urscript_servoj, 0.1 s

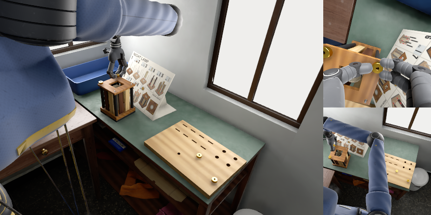R joints 76 -2 -94 71 -83 -12 158, 744 229 964, -1 0 -100, 99 10 -1, 14, tips 0 -22 160, 15 15 160, -15 15 161. Torso joints 911. Camera -178 -670 1611, 70 44 -56, 56 -83 5
servoj([1.3345, -0.0424, -1.6325, 1.2473, -1.4480, -0.2075, 2.7515])
rq_move(231)
set_thumb([0.000, -0.022, 0.160])
set_index([0.015, 0.015, 0.160])
set_middle([-0.015, 0.015, 0.161])
set_torso([0.911])

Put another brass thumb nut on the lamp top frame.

servoj([1.3627, -0.0443, -1.6722, 1.2572, -1.4218, -0.1695, 2.5551])
rq_move(223)
set_thumb([0.000, -0.025, 0.160])
set_index([0.015, 0.018, 0.160])
set_middle([-0.015, 0.018, 0.161])
